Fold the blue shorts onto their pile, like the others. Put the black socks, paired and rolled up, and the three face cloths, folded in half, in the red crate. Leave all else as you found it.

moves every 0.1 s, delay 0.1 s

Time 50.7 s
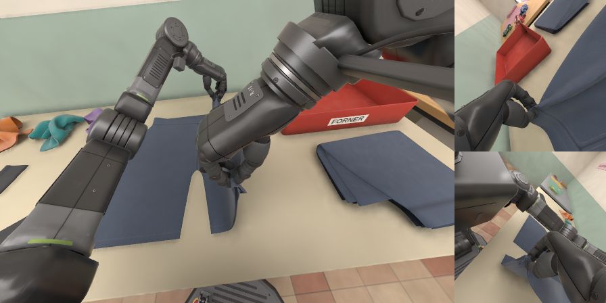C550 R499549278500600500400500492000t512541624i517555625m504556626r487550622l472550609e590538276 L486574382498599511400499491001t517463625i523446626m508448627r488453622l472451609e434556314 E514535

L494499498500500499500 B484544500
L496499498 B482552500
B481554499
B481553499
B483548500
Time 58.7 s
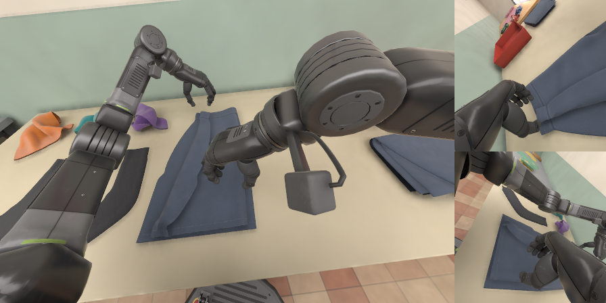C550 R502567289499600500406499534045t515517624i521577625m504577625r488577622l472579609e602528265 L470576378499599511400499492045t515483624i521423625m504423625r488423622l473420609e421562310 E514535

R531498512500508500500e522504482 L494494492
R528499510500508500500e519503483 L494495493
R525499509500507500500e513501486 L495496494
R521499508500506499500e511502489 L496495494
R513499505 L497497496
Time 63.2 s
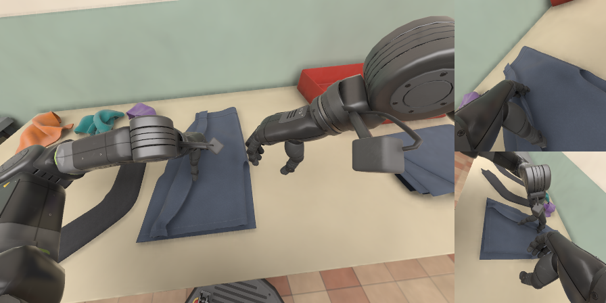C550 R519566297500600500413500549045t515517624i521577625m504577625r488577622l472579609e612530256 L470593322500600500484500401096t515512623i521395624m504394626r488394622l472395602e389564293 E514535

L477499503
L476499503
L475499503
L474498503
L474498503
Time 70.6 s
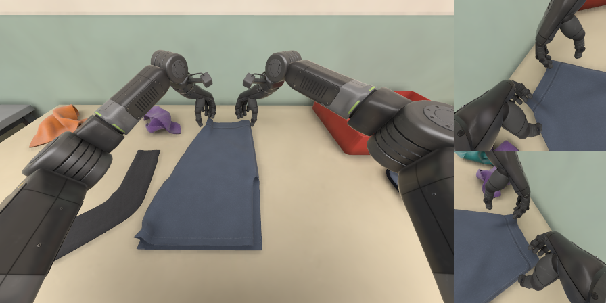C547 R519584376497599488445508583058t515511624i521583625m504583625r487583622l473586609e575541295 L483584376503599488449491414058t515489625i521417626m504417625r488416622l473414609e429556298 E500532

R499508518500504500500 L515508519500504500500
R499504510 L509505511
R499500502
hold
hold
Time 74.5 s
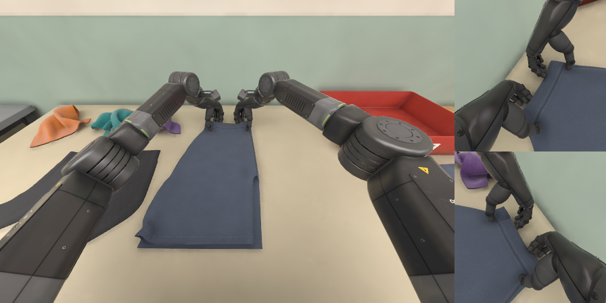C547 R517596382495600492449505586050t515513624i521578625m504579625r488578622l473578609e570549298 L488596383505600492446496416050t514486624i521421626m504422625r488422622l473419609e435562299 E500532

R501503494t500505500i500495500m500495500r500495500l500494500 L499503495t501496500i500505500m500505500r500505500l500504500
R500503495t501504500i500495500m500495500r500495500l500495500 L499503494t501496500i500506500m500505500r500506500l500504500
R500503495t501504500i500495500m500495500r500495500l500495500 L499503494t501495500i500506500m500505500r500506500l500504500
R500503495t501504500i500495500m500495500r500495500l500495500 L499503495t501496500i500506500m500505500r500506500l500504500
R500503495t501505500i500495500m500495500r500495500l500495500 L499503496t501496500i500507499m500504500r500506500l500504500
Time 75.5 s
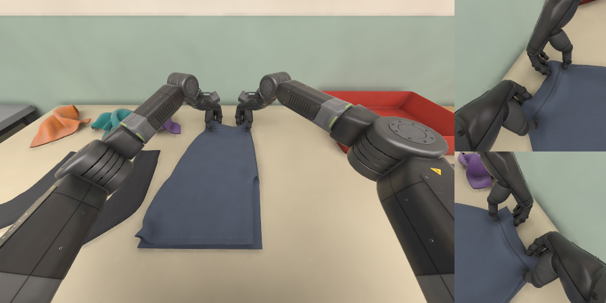C547 R518596379495599491449505586028t514523624i521565626m504566626r488563622l472563609e574549297 L488596380505600492446496416027t514476624i521435625m504434625r488438622l472431609e432563299 E500532

R501504495t501505500i500492499m500494499r500495500l500495500 L499504496t501496500i500505500m500505500r500506499l500506500
R501504495t502507500i500492500m500494500r500495500l500495500 L499504496t501495500i500505500m500505500r500506500l500506500
R501504495i500494500m500495500r500494500l500495500 L499504495i500506500m500505500r500505500l500506500
R500504495t501506500i499492499m500495500r500494500l500495500 L499504495t501495501i500507500m500505500r500505500l500506500
R501504495t501507500i499490499m500494500r500494500l500495500 L499504495t501495500i500507499m500506499r500506499l500506500
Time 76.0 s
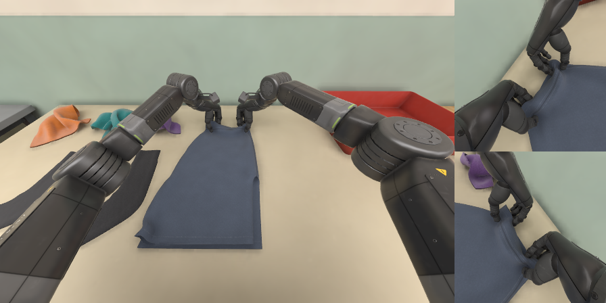C547 R517596378495599491449505586015t514528625i522558627m504558626r487555622l472554609e576549296 L487596378505600492446496416016t514471624i521441626m504440626r487447622l472441610e430564298 E500532

Rt501503500m500494500r500494499l500495500 Lt501495500i500508499m500506499r500506500l500506500
Ri500496499m500494500r500493499 Lt501493500i500509499m500506500l500506500
Rm500492499 L498504498t501498500i499505499m500506500l500506500
Rm500492499l501499500 Li499502499m500506500
Rt501512497i499494498m501496497
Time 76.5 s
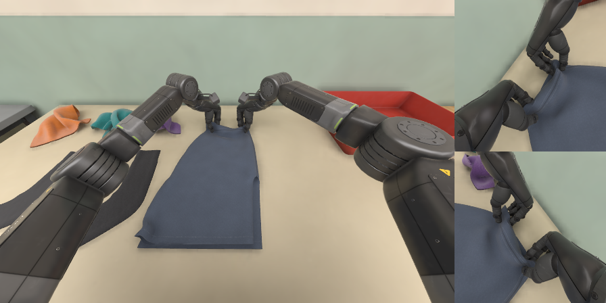C547 R517596377495599491449505586011t515528625i521554626m503553627r487549622l472550609e577549296 L488596378505600492446496416010t515469625i522445627m503445627r487452622l472449610e430565298 E500532

R502505498t502525492i499487495m501493495 Lt502483495i499512496m501505497
Rt503537485i498481492m501490494 Lt503470489i499519493m501507495
Rt504537483i498480491 L498504499t504462483i498523490m501510494
Rt503535484m501490495
Rm502490495 Li495520491m501510495
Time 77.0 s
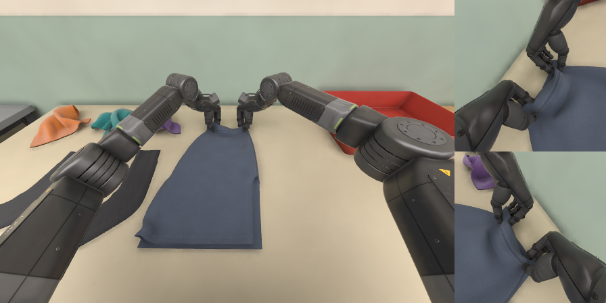C547 R517596377495599491449505586002t516534624i521551626m503551626r487548622l473549609e577549296 L488596377505599492446496416003t516465624i524447626m504446626r487452622l472451610e430565298 E500532

Ri498480491m502489495 Lt503466484
Rt503535484 Li497522490m501511495
R502504499i498479490
R502499497m501488494 L498499498t504466484
R502493495 L498492496499500501500i497523490
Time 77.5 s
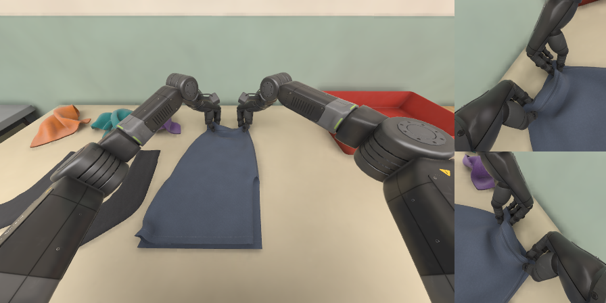C547 R517596377495599491449505586002t516535624i521551626m504551626r487548622l473549609e577548296 L488596377505599491446496416003t516464624i522447626m503446626r487452622l472451610e430564298 E500532

R502485493500499499500t503535483 L498485493
R502478491 L498478490500500501500t504466484m502512495
R502474488503500501500 L498474488503500499500t504464483
R503474486506500503500i498479490 L498473486506500497500
R503475485508500504500 L497476484507500495500i497523489m502512494
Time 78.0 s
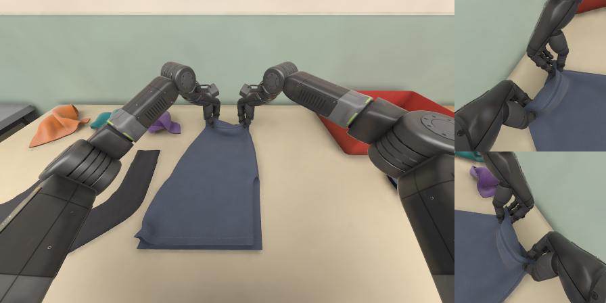C547 R517586372493600495448500585001t516535624i521551626m503551626r487548622l473549609e583544293 L487586372506600495446499416002t516464625i522448626m503447626r487452622l472451610e424562297 E500532

R503478484508501505500 L497478484508500495500
R502481484507501505500e522492489 L498481485508500495500
R502484486506500504500e517494491 L498484487506500496500
R501490491504500502500 L498490491503500497500
R501496496i498478490 L499496496
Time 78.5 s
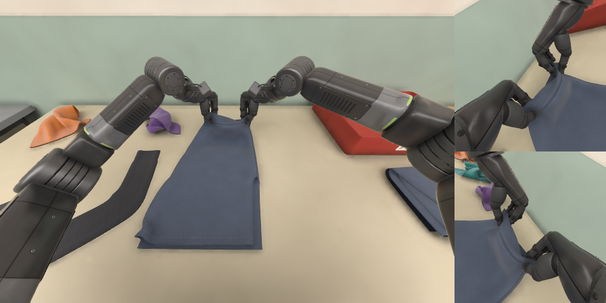C547 R517578366486599507449487585001t516535624i521552626m503551626r487548622l473549609e594541288 L487578367514599506446513417002t516464625i522447627m504447627r487452622l472451610e415565294 E500532

R501499500500500500500
L500499499500500500500
Rt503536483m502488494
R501498498
R501497497 L499497498
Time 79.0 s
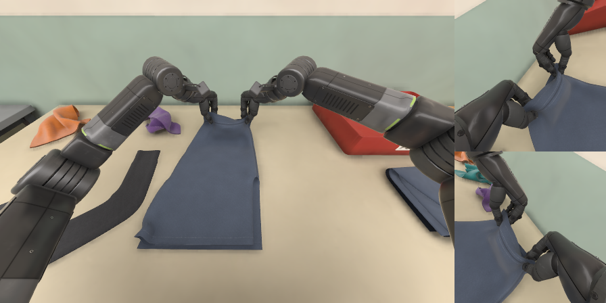C547 R517578366486599507449487585001t516535624i521551626m508551627r487548622l473549609e594541288 L487578366514599506446513417002t516464625i522447627m504447627r487452622l472451610e415565294 E500532

R500492494502500500500 L499492494501500500500
R500486490503500500500 L499486489503500500500
R500481484503500500500 L500481484504500500500
R499479480504500500500 L500479481504500500500
R500478477505500500500 L500479478505501500500
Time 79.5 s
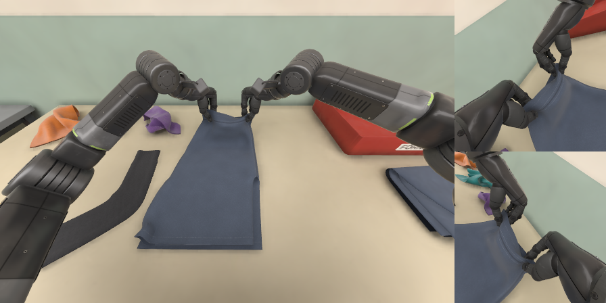C547 R517570359486598513449481584001t516535625i521551626m509551627r487548622l473549609e598538285 L487570360514598512446518418002t516464625i522447627m504447627r487452622l472451610e412564293 E500532

R500480476505500500500 L500480476505501500500e487494495
R500482475504500500500 L499482474504500500500
R499485475504500500500e511491490 L499484475504500500500
R499488477504500500500e509491491 L500488478503500500500
R500491482 L500491482503500500500
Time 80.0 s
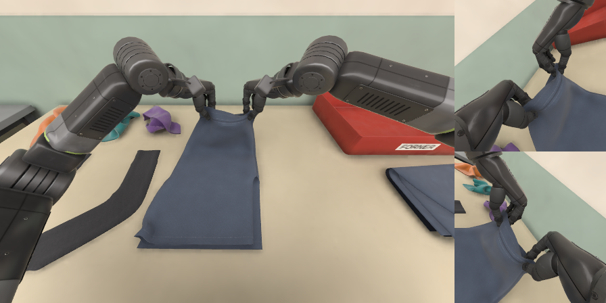C547 R517562349486597520449475582001t516535625i521551626m509551627r487548622l473549609e604533280 L487562349514597519446524419002t516464625i522447627m504447627r487452622l472451610e406561290 E500532

R500495490501500500500 L500494489
R500498496
hold
R500499499
hold
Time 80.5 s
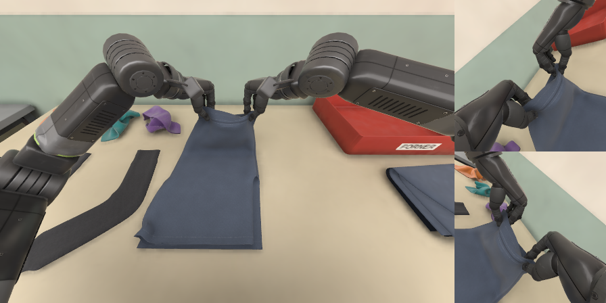C547 R517561346486597521449474582001t516535625i521551626m509551627r487548622l473549609e605533279 L487561347515597521446525420002t516464625i522447627m504447627r487452622l472451610e405561290 E500532

hold
hold
R499498499
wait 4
B494500500
B481500500
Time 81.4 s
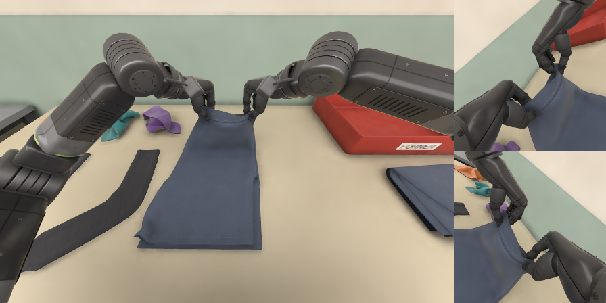C547 R517561346486597521449474582001t516535625i521551626m509551627r487547622l473549609e605532278 L487561347515597521446525420002t516464625i522447627m504447627r487452622l472451610e405561289 E500532

B467500500
B456500499
B447500499
B441500499
R500501501 B439500499
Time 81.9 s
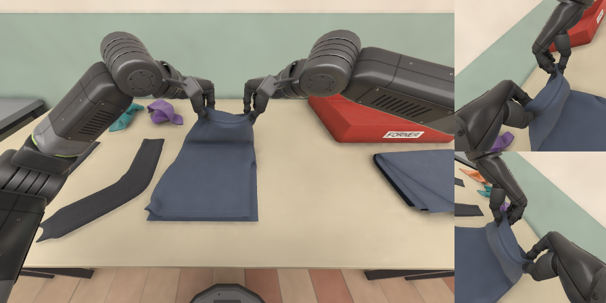C547 R517561346486597521449474582001t516535625i521551626m509551627r487547622l473549609e605532278 L487561346515597521446525420002t516464625i522447627m504447627r487452622l472451610e405561289 E500532

B442500499
B447500500
B455500500
B467500499
B480500499
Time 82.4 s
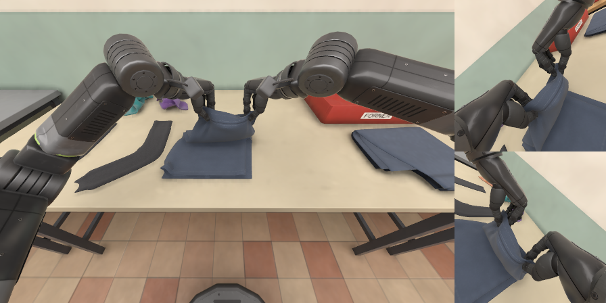C546 R517561347486597521449474582001t516535625i521551626m509551627r487547622l473549609e605533280 L487561348515597521446526420002t516464625i522447627m504447627r487452622l472451610e405561291 E500532

hold
hold
hold
hold
hold
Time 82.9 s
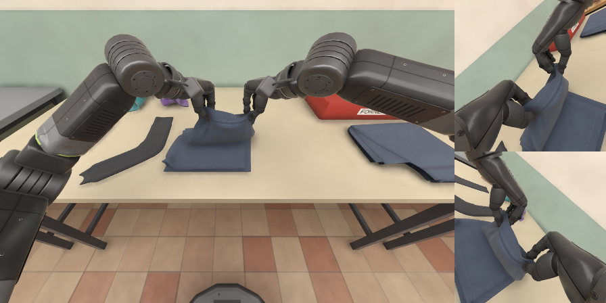C547 R517561346486597521449475582001t516535625i521551626m509551627r487547622l473549609e605532278 L487561347515597520446525420002t516464625i522447627m504447627r487452622l472451610e405561289 E500532

hold
hold
hold
R500499499 L500499499
hold
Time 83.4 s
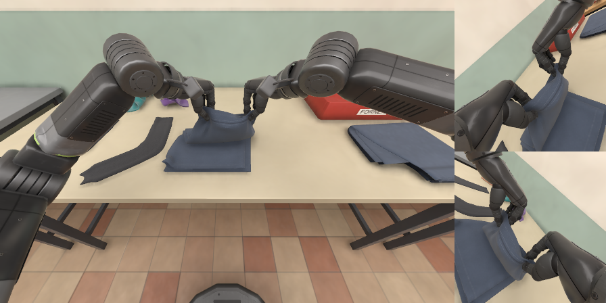C547 R517561346486597521449474582001t516535625i521551626m509551627r487547622l473549609e605532279 L487561347515597521446525420002t516464625i522447627m504447627r487452622l472451610e405561290 E500532

hold
hold
hold
R499503495501500500500 L499503494501500500500
R499508489502500500500 L499507489502500500500
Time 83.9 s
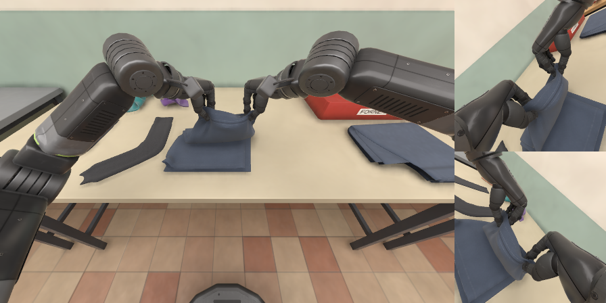C547 R517561345486597522449474582001t516535625i521551626m509551627r487547622l473549609e606533278 L487561346515597521446526420002t516464625i522447627m504447627r487452622l472451610e404561289 E500532

R499512485503500500500 L499511485503500500500
R498513483504500500500 L499513483504500500500
R498516482505500500500 L498516481504500499500
R498518481505499500500 L498518480504500499500
R499520479504499500500 L499520479505500500500
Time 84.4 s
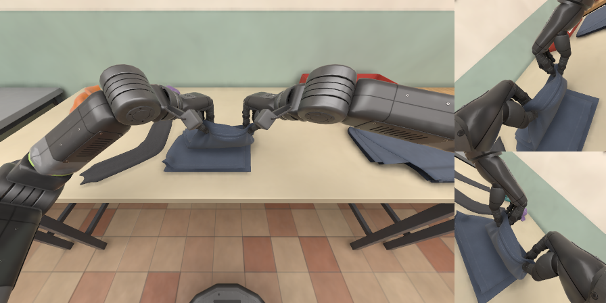C547 R516569338486595529449468580001t516535625i521551626m509551627r487547622l473549609e610537276 L486569338515595528447532422002t516463625i522447627m504447627r487452622l472451610e399568285 E500532

R499522479504500500500 L500521479505500500500
R499523479505500500500 L499522479505500500500
R499522480506500500500e506514497 L499522480505500500500
R499522481505500500500t503535483e504513498 L499522481505500500500
R500521483505500500500 L500521483504500500500
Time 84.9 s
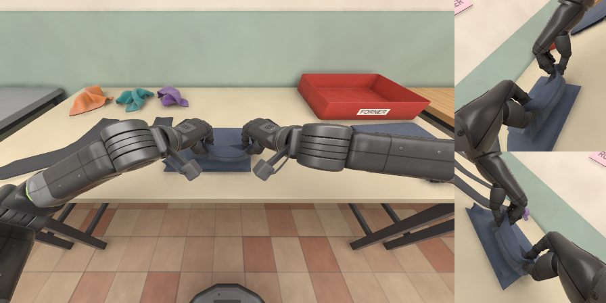C547 R515581328486592537449461576001t516535624i521551626m509551627r487547622l473549609e613545275 L486581328515592537447539425002t516463625i522447627m504447627r487452622l472451610e393577278 E500532

R500520485504500500500 L500520484504500500500
R500517486504500500500 L501517486504500500500
R500515488503500500500 L500516488504500500500
R500513490503500500500 L500513490
R500507494 L500507494
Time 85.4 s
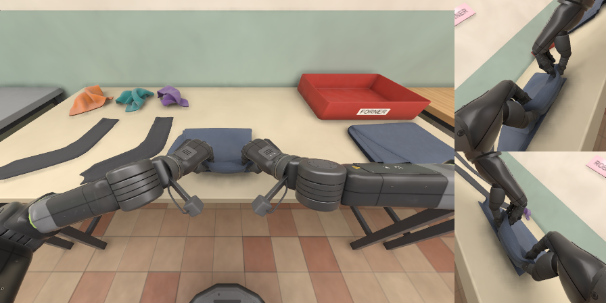C547 R515591321486589544449456573001t516535624i521551626m509551627r487547622l473549609e614553274 L486590322515589543447544428002t516463625i522447627m504447627r487452622l472451610e391584273 E500532

R500502497 L501502497501500500500
L500500499
hold
R500499499
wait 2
R500500500 L500499500
hold
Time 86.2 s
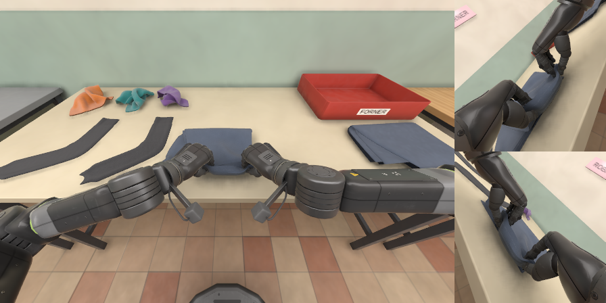C547 R515591321486589544449456573001t516535624i521551626m509551627r487547622l473549609e614554274 L486591322515589544447545428002t516463625i522447627m504447627r487452622l472451610e391585272 E500532

hold
hold
R500499499499500500500t503531486i498482492m496489494r500502500l499502500 L500499499498500500500t503469486i497521491m501510494r500499500l500498500e499495502
R500498499497500500500t501515494i500497498m496501497r499511501l497509501 L500499500497500500500t501486494i499506497m500499497r499489501l499493500
R500498500496500500500t499495499i500513500m496515498r499523502l499518501 L500498500496500500500t499507499i499489500m500491498r499481500l498481501
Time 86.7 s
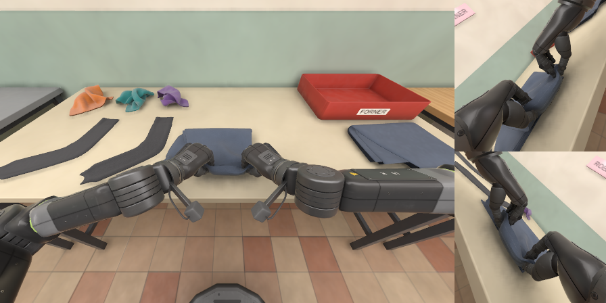C547 R515591321486590541449458575002t516537624i522554627m505553626r487553622l471554610e614553274 L486591322515590541447542426004t516463624i522445627m504444626r487446623l472447610e391583273 E500532

R500498500496500500500t499486500i499518500m499516499r499521500l501518500 L500498500496501500500t499514500i499484500m499486499r500480499l500480500
R500498500497500500500t499483501i499517500m500514499r502517499l502515499 L500498500496501500500t499517500i498483499m500486499r501486499l501486500
R500498499497499500500i499513499m500509500r501506498l501509499 L500498499497500500500t499513500i499488498m500489500l501493499
R500498499496499500500t500496500i500504499 L500498499497500500500t500505500i500496499m500495500r501497500l501496499
R501498500496500500500i500500499 L500498500496500500500t500500501m500499500
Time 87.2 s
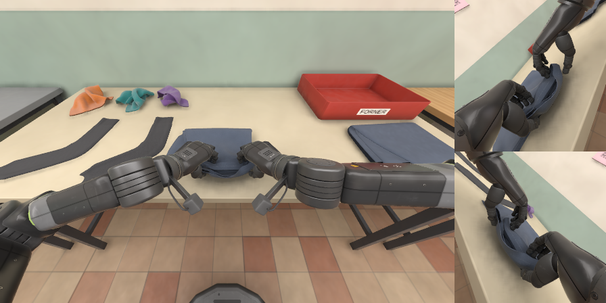C547 R515591321485592536448462577036t515521624i521573625m504571625r487572621l472573609e614551274 L486591322515592535446538424037t515480624i520428625m504428625r487429622l472428609e391582274 E500532

R500498500496500500500t500501500 L500498500496500500500
R500499499496500500500t500501500 L500498499496500500500t500498500i500501500
R500499495496500500500 L500499495496500500500
R500499491496500500500e499493500 L500499491495500500500
R500499487494500500500 L500499487494500500500
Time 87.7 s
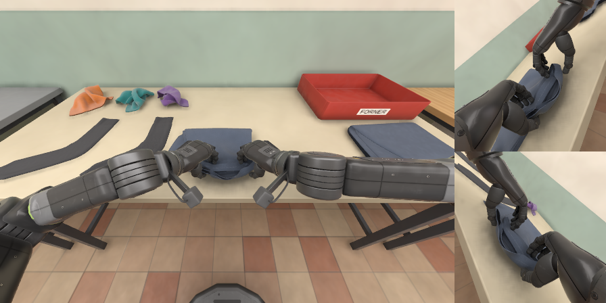C547 R515591320485595529448468579035t515522624i521571625m504572625r487572621l472573609e614549274 L486591320515595528446531422034t515478624i521429625m504429625r488428622l472427609e392580275 E500532

R500499485493500500500 L500499485493500500500
R500499483493500500500 L500500483493500501500
R500500481494500499500 L500500481494500501500
R500500478496500499500 L500499478496500500500
R500500477498500500500 L500499477
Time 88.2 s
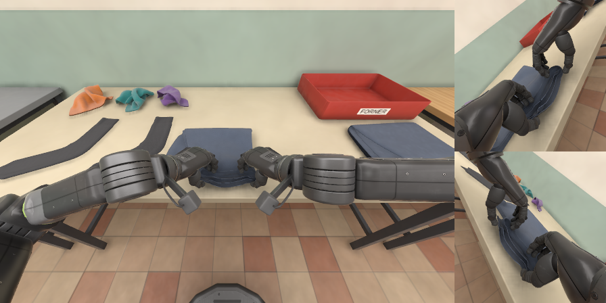C547 R515591310486597518448477582035t515522624i521571625m504572625r487572621l472573609e614546273 L486591311515597518446523419034t515478624i521429625m504429625r488428622l472427609e392579276 E500532

R500499480 L499499480
R500498485 L499498485
R501493490 L499493490
R501487493 L499487493
R501484496 L499484496
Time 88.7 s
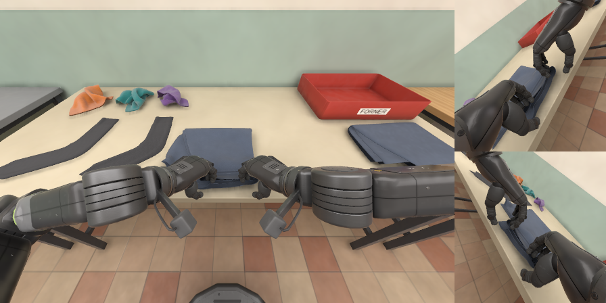C547 R516588303485597518448477582035t515522624i521571625m504572625r487572621l472573609e615545272 L485588303515597517446523419034t515478624i521429625m504429625r488428622l472427609e392578276 E500532

R501483498e500486497 L498483499e500487505
R501480507498502499500 L494481507498498501500e499483505
R501477516495505498500 L489477516495496502500
R500475525493507497500 L486475524493494502500
R500475531492508497500 L483475530492492503500
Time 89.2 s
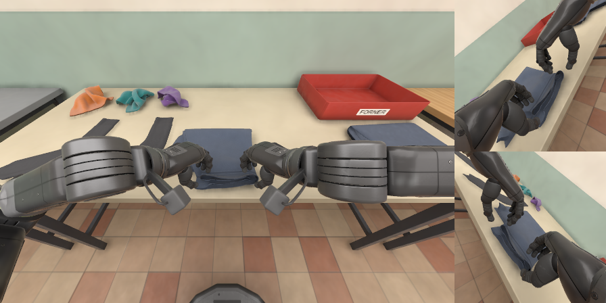C547 R517579309489599513453484587035t515522624i521571625m504572625r487572621l472573609e613537274 L481579310512599512450516415034t515478624i521429625m504429625r488428622l472427609e392570280 E500532

R500481536493508497500 L482481536493492503500
R500489540494508497500 L481489540494491504500
R500496543496509496500 L481496544496491504500
R500499544497509496500e478496516 L482499545497492504500
R499500544498508497500e477495515 L483500544498492503500
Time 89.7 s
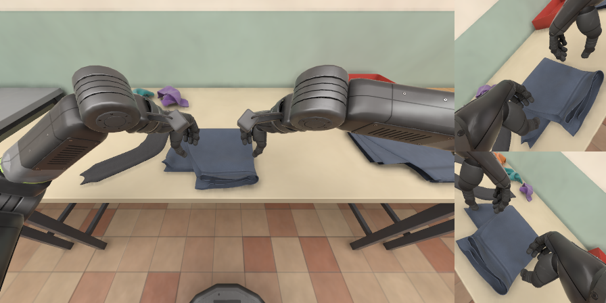C547 R517574333496600502467497594035t515522624i521571625m504572625r487572621l472573609e603533281 L471574333504600502465503407034t515478624i521429625m504429625r488428622l472427609e395565283 E500532

R499500541499507497500 L486501541498493503500
R500502536499506497500 L488501537499494503500
R500502530499505498500 L491501531500495503500
R500500517 L495501517
L499499505
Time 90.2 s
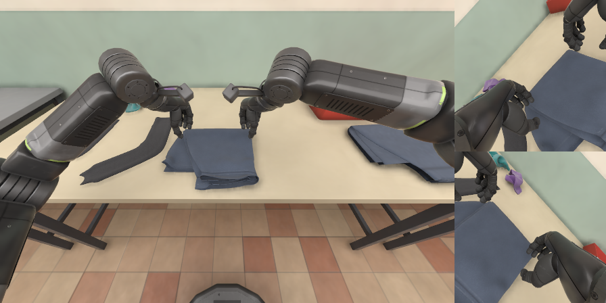C547 R517575347500600500475500597035t515522624i521571625m504572625r487572621l472573609e594533286 L466575348500600500472500404034t515478624i521429625m504429625r488428622l472427609e400563286 E500532

L500498499501499500500
hold
L500499499500500500500
R500501509499501500500t500494500i500506500m500506500r500506500l500507500 L500500508499500500500t500506500i500494500m500494500r500494500l500494500
R499502525497502499500t500491500i500509500m500509500r500509500l500510500 L501501524497499501500t500509500i500491500m500491500r500491500l500491500
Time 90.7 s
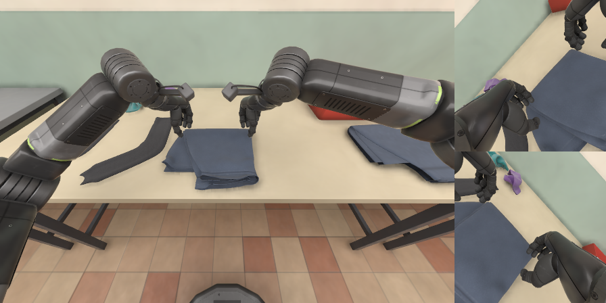C547 R517575350500600499476501597040t515520624i521574625m504574625r487575621l472577609e593533287 L466575351500600499473499404039t515480624i521426625m504426625r488426622l472424609e401563287 E500532

R498505538496502499500t500492500 L501505538496497501500
R498510545495503498500e465505516 L501511545495497501500
R499517542495503499500 L500518541495497501500
R498524534496502499500 L500524534496497501500l500499500
R499530522498502499500 L500529522498498501500
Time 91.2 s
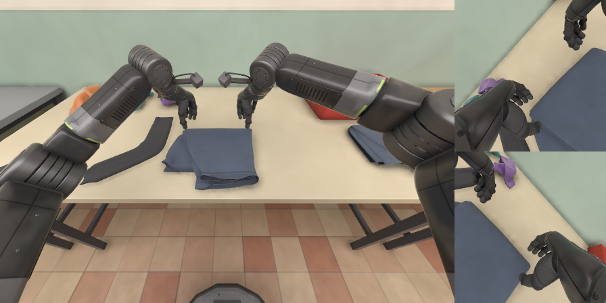C547 R516582368502600490480510597052t515514624i521580625m504580625r487581621l472583609e578537294 L466582369498599490478490403052t515486624i521420625m504420625r488419622l472418609e414560294 E500532

R499531511 L501532510e507510502
R500525503 L500525503
R501511500 L500511500
R501502499
hold
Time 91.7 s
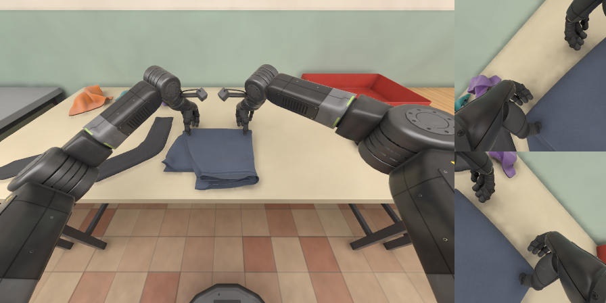C547 R516592372503599490481510598052t515514624i521580625m504581625r487581621l472583609e575543296 L466592372498599490478489403052t515487624i521420625m504420625r488419622l472417609e415564294 E500532

hold
R500500499 L500500499
R500504498500499501500 L500504499
R500508497 L500507498
R500508498 L500507498
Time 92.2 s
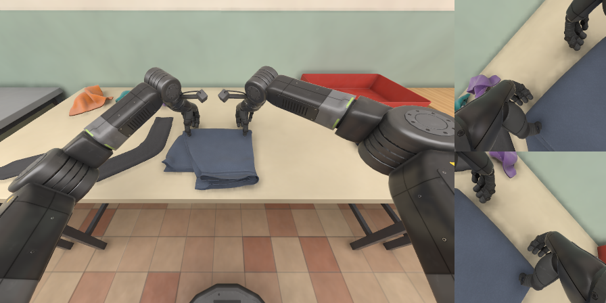C547 R516595371502599490480510597052t515514624i521580625m504581625r487581621l472583609e576544295 L466595372498599490478490403052t515487624i521420625m504420625r488419622l472417609e415565293 E500532

R500505498 L500504499
R500503498 L500503499
R501503498 L500503498
L500503498
hold
